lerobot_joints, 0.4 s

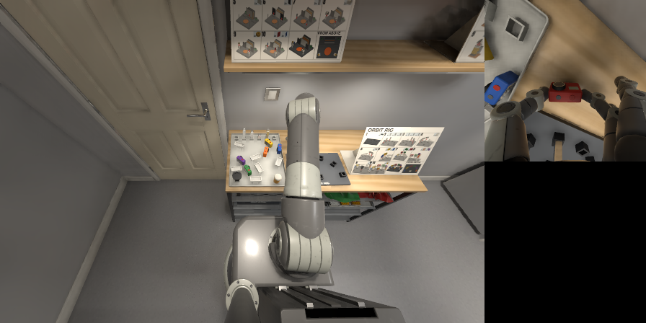R joints 5 69 -22 62 10 60 14, 740 -209 48, 3 -2 -100, 50 -86 3, 54, tips 0 -40 176, 30 98 176, 0 37 178, -30 95 176. Torso joints 880. Base. Camera 10 156 897, 55 -1 -84, -1 -100 0
{"j1.pos": 5.3, "j2.pos": 69.1, "j3.pos": -22.4, "j4.pos": 61.9, "j5.pos": 9.6, "j6.pos": 60.3, "j7.pos": 13.8, "grip.pos": 36, "thumb_x.pos": 0.0, "thumb_y.pos": -40.3, "thumb_z.pos": 175.5, "index_x.pos": 30.3, "index_y.pos": 97.6, "index_z.pos": 175.5, "middle_x.pos": 0.0, "middle_y.pos": 37.5, "middle_z.pos": 177.8, "ring_x.pos": -30.3, "ring_y.pos": 95.2, "ring_z.pos": 176.3, "t1.pos": 880.3, "forward.pos": 0.0, "left.pos": 0.0, "turn_left.pos": 0.0}

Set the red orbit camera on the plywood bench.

{"j1.pos": 5.5, "j2.pos": 69.9, "j3.pos": -22.1, "j4.pos": 61.6, "j5.pos": 9.8, "j6.pos": 59.5, "j7.pos": 13.7, "grip.pos": 26, "thumb_x.pos": 0.0, "thumb_y.pos": -30.8, "thumb_z.pos": 174.0, "index_x.pos": 30.3, "index_y.pos": 98.1, "index_z.pos": 175.3, "middle_x.pos": 0.0, "middle_y.pos": 22.5, "middle_z.pos": 174.8, "ring_x.pos": -30.3, "ring_y.pos": 94.8, "ring_z.pos": 176.4, "t1.pos": 880.3, "forward.pos": 0.0, "left.pos": 0.0, "turn_left.pos": 0.0}
